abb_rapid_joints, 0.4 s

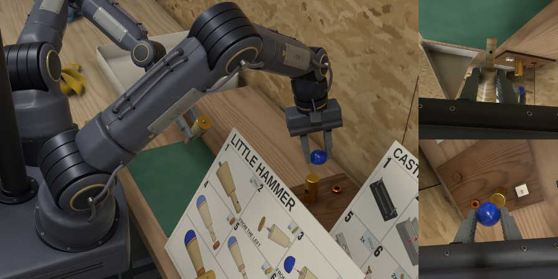R joints -5 46 8 80 -42 56 -36, 592 -164 134, 18 -12 -98, -92 34 -21, 35. L joints 57 59 63 128 -57 17 -36, 393 49 116, 21 -79 -58, 97 25 0, 26. Torso joints 575. Base. Camera -95 -1051 917, 36 75 -56, 91 -42 2
T_ROB_R: MoveAbsJ [-5.0,46.4,7.9,79.7,-42.3,55.8,-35.9], vmax, fine, tool0;
T_ROB_R: g_MoveTo 35.0;
T_ROB_L: MoveAbsJ [56.7,59.1,62.9,127.7,-57.2,17.1,-36.3], vmax, fine, tool0;
T_ROB_L: g_MoveTo 25.7;
Set_torso [574.7];
Set_base [0.0,0.0,0.0];

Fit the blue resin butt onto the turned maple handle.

T_ROB_R: MoveAbsJ [-2.6,38.0,19.7,92.8,-47.3,46.5,-67.9], vmax, fine, tool0;
T_ROB_R: g_MoveTo 25.4;
T_ROB_L: g_MoveTo 0.0;
Set_base [0.3,-0.2,0.0];
